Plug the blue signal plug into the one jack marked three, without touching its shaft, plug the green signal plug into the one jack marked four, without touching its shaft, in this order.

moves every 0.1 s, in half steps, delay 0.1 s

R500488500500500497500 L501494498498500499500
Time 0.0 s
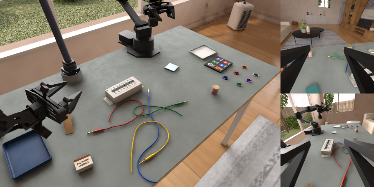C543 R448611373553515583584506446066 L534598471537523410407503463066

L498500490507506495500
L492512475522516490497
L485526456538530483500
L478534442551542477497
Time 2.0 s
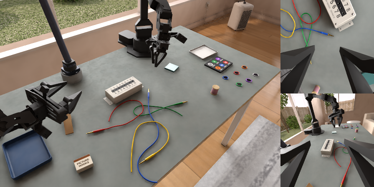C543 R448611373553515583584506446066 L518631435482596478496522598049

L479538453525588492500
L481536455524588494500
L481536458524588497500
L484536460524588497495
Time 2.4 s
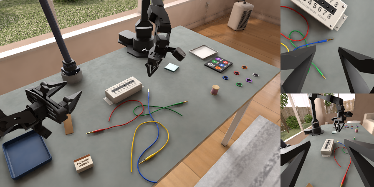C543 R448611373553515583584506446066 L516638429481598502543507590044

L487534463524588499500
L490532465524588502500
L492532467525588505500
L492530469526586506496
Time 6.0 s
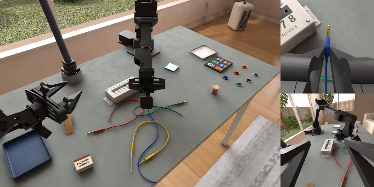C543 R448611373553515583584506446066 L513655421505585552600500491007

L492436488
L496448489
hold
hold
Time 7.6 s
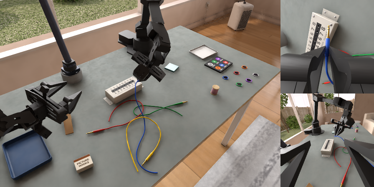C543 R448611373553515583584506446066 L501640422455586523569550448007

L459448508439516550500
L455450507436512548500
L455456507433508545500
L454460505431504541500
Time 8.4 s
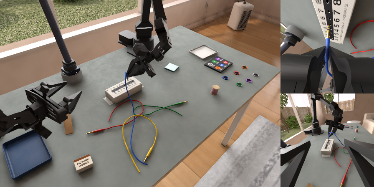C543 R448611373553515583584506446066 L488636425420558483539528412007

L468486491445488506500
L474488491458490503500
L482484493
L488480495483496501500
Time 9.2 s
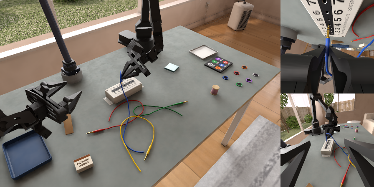C543 R448611373553515583584506446066 L482638424419546463543504410007

L489476488487500500500
L478476479484500500500
L472480471482498503500
L473484470482498503500
L479492472
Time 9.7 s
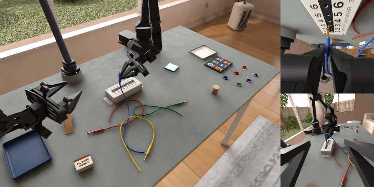C543 R448611373553515583584506446066 L480637423419544461543500410007

L485496477
L490496484
hold
hold
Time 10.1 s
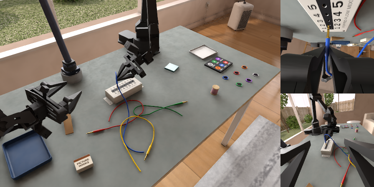C543 R448611373553515583584506446066 L477638421419542459544497410007

hold
L501494493496500502500
L503496497495500503500
L503498497
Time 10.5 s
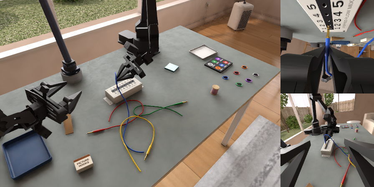C543 R448611373553515583584506446066 L477638420419542459544497410007

L503500497
L501506498
L503508500500498503500
hold
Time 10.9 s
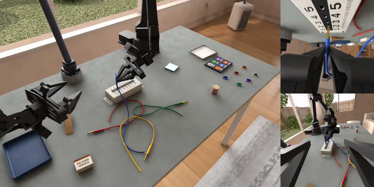C543 R448611373553515583584506446066 L477639420419540458544496410007

L502508501
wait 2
L500490503497500497500
L499478504494500498500
L499488504
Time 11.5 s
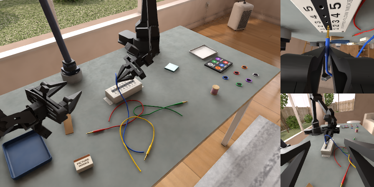C543 R448611373553515583584506446066 L477639420418539458545496411007

L497502503498500499500
L499504502
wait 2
L499490502497500497500
L500478503494500498500
L500488503497500497500
L499502502500500500500
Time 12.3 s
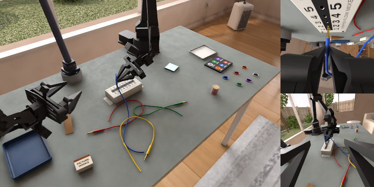C543 R448611373553515583584506446066 L477639420419539457545495411007

L499504502
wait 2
L499488502498500499500
L499476502494500498500
L499488502497500497500
L499500504498500499500
L499504504500500500500
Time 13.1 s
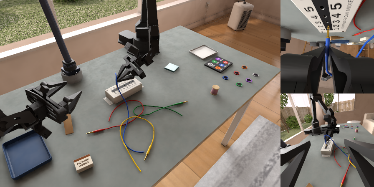C543 R448611373553515583584506446066 L477639420419539457545495411007

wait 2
L500488503498500499500
L499476502496500499500
L499486502497500500500
L500500503500500500500
L500502503
L500504503
hold
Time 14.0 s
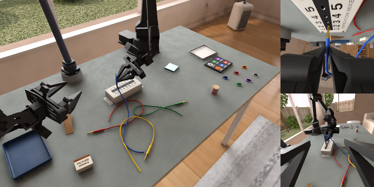C543 R448611373553515583584506446066 L477639420419539456545495411007

hold
L500480497496500499500
L500460494494500498500
L504456501
L508456506
L512460508
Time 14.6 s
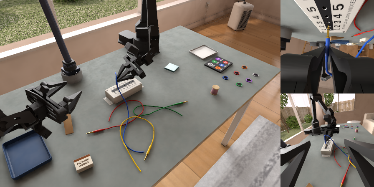C543 R448611373553515583584506446066 L477639421419540457545497411007

L513470509
L511474509
hold
hold
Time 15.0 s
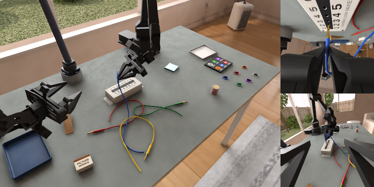C543 R448611373553515583584506446066 L479637422419540457546495411007

hold
L500486500496500502500
L498500499499500504500
L500506500502500504500
L500512500
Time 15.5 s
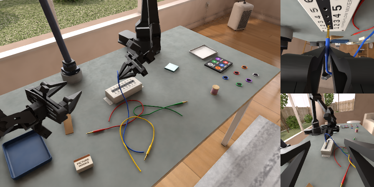C543 R448611373553515583584506446066 L479637422419539457545495411007

L503512500
L501512498
L501508498
hold
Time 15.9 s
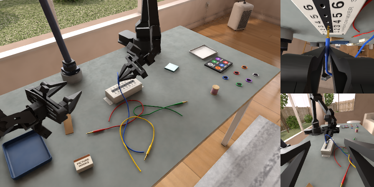C543 R448611373553515583584506446066 L479640422419539457545497411007

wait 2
L501490498497500497500
L501490498495500496500
L502510504500500494500
L504534508505500494500
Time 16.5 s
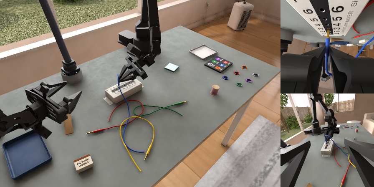C543 R448611373553515583584506446066 L479641422419540457545497411007

L502544507507500495500
L499552504510498495500
L502546510
L507548514
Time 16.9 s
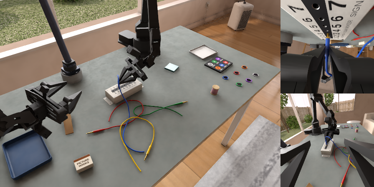C543 R448611373553515583584506446066 L479643422420541457546497411007

L504550511
L502550507
L501540508
L504540511510500495500
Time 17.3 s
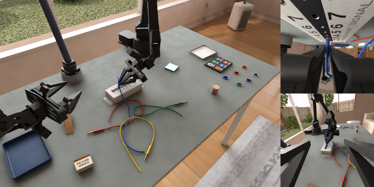C543 R448611373553515583584506446066 L479645422420541457546496411007

hold
hold
L505518504505500497500
L504498498498500499500
L502478491493500499500
L500462487489500501500
L502458486
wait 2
L501480490494500500500
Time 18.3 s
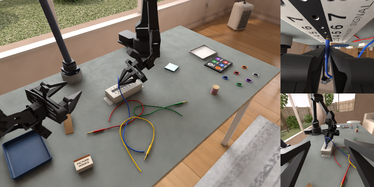C543 R448611373553515583584507446066 L479645421420541457546497411007

L501498496500500500513
L500502497
hold
L500500497
L504494498
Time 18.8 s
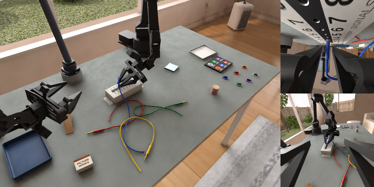C543 R448611373553515583584507446066 L479646422420541457546497411020

L520482507500500497500
L540468518502500494500
L556448527505498488500
L561428531504500483500
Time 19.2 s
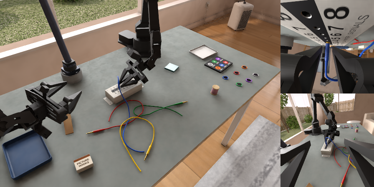C543 R448611373553515583584507446066 L481647423420543459546499411020

L546434523501500483500
hold
hold
hold
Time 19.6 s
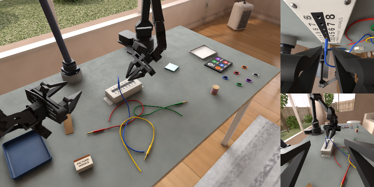C543 R448611373553515583584507446066 L488641427424551461546501411020

L519462490495510485500
L537452484496518471504
L566444472500524450500
L589446463505524436505
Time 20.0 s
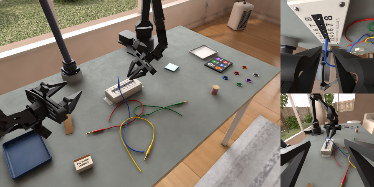C543 R448611373553515583584507446066 L490641427425556465542500409020

L610456454512520424500
L625468449516512416500
L633488445520504415500
L636508445524496416504
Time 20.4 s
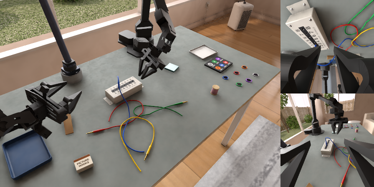C543 R448611373553515583584507446066 L505636422447582478531494405025

L632520447527492415500
L626528447527488415500
L617536452526488417500
L606542456523488417503
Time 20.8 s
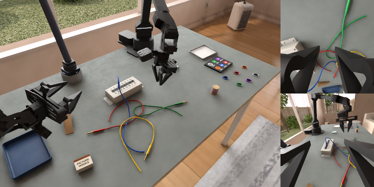C543 R448611373553515583584507446066 L525640414489599491532496405029

L589544463522490422500
L568542469518492426500
L549536476515496439500
L532526480509498452500
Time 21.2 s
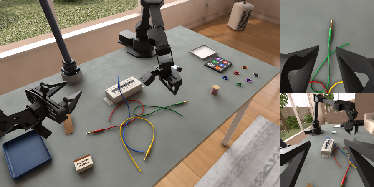C543 R448611373553515583584507446066 L540648409530595506536494407032

L520510486505500470500
L510498488
hold
hold
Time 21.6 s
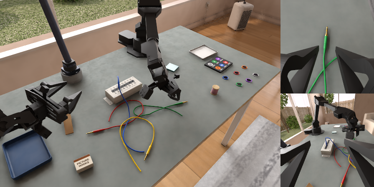C543 R448611373553515583584507446066 L544653408548587511536492407032

L510498501497502497495
L518508507497504497489
L521524512498506499500
L522532514498506499500
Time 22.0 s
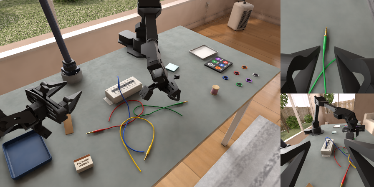C543 R448611373553515583584507446066 L545654408550586511534492406023

L516532509498506499500
L512530505
L507526501
L506520500
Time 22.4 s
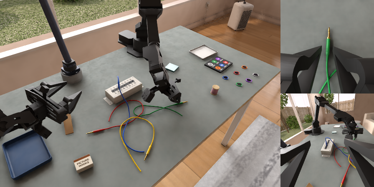C543 R448611373553515583584507446066 L547660410550586510532492405021

hold
L504506498
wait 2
L504506493496500499500
L505504488496500499478
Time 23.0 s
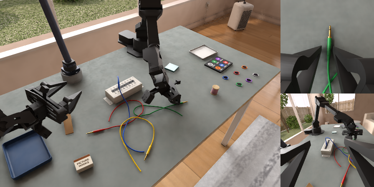C543 R448611373553515583584507446066 L548662410550586510531492405022

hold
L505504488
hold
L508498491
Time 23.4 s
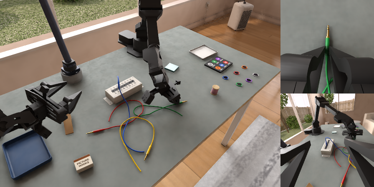C543 R448611373553515583584507446066 L548662409551586509531492405007

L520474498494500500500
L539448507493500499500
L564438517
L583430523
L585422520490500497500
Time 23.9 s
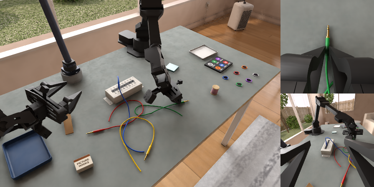C543 R448611373553515583584507446066 L551662411550586510531493405007

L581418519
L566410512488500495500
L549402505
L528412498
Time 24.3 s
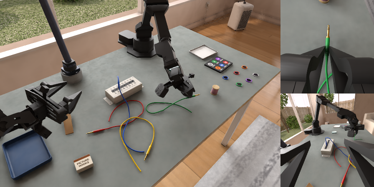C543 R448611373553515583584507446066 L563656415550586510531493405007

hold
hold
L506446490
L503446490487498500500
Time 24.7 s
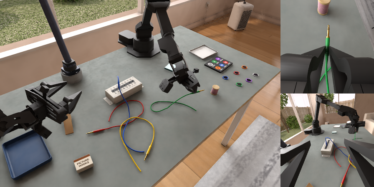C543 R448611373553515583584507446066 L565652416550586510531493405007

L491438492484498510500
L473428495478500523500
L449416499472502539500
L426412503469504552500
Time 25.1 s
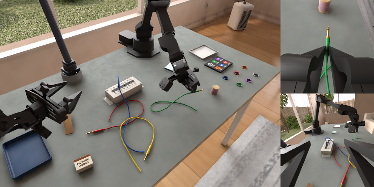C543 R448611373553515583584507446066 L564651416546589509532493405007

L407416508468506559500
L393420512467508564500
L381426514466510565500
L372430515466510565500
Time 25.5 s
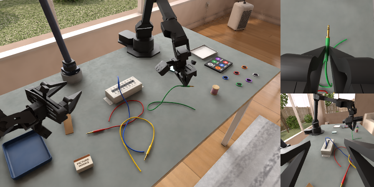C543 R448611373553515583584507446066 L551644418516599498531493405007

L365436517466510565500
L361440518467510567500
L360446520467510567500
L357448520470508566500
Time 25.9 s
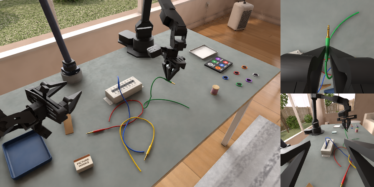C543 R448611373553515583584507446066 L530639421479597485528491405007

L358454519471504568500
L358460516473500569500
L362470511475496570500
L371478506477490570500
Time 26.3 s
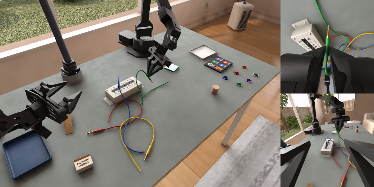C543 R448611373553515583584507446066 L508636425445580476528491404007

L388484502481486565500
L408492498485482558500
L430504493492482546500
L448514490497484534500
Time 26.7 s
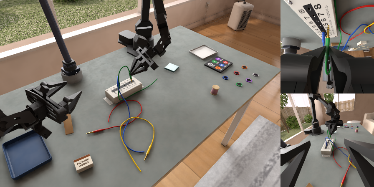C543 R448611373553515583584507446066 L490634426423554466536492407007

L468510491
hold
hold
hold
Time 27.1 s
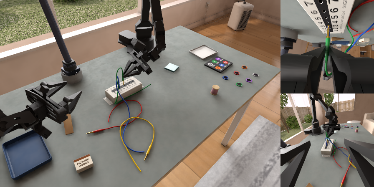C543 R448611373553515583584507446066 L484636425418542460542497409007

L494500498
L493502499
L488504498
L488504498
